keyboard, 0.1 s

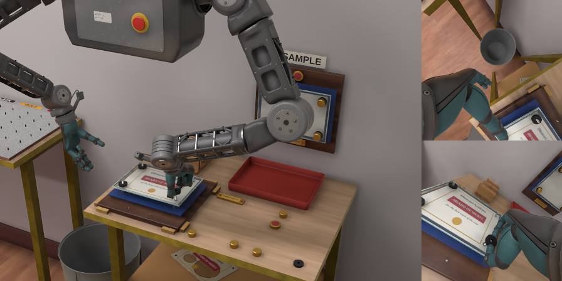R -86 948 1429, -3 100 -1, 42 2 91, 12, tips 18 28 107, 18 64 108, 6 45 63, -10 43 56. L -361 931 1619, 78 50 -37, 45 -87 -21, 96, tips 15 12 123, 24 -106 124, 6 -106 125, -10 -41 66. Base. Camera 1025, 1 47 88, 100 -1 0

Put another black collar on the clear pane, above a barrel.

R> f4 j1 x12
